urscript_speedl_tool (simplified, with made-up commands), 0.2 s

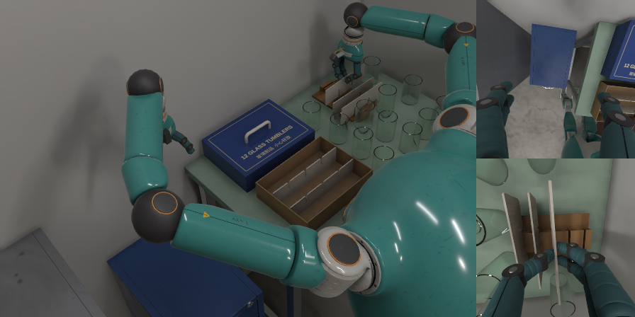R 257 1070 1369, -6 100 6, -65 -8 76, 0, tips 0 -8 145, 12 6 147, -12 7 146. L -241 893 855, 0 100 0, 71 0 71, 126, tips 0 75 145, 12 -74 147, -12 -74 147. Base. Camera 1968, -6 72 70, 100 8 0

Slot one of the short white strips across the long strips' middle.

right: speedl(in_tool([0.108, -0.047, -0.153, -0.01, 0.04, -0.48]), a=5)
right: rq_move(255)
right: set_thumb([0.000, 0.000, 0.000])
right: set_index([0.000, 0.000, 0.000])
right: set_middle([0.000, 0.000, 0.000])
left: speedl(in_tool([0.000, 0.000, 0.000, 0.00, 0.00, 0.00]), a=5)
left: rq_move(0)
left: set_thumb([0.000, 0.000, 0.000])
left: set_index([0.000, 0.000, 0.000])
left: set_middle([0.000, 0.000, 0.000])
set_base([0.000, 0.000, 0.00])
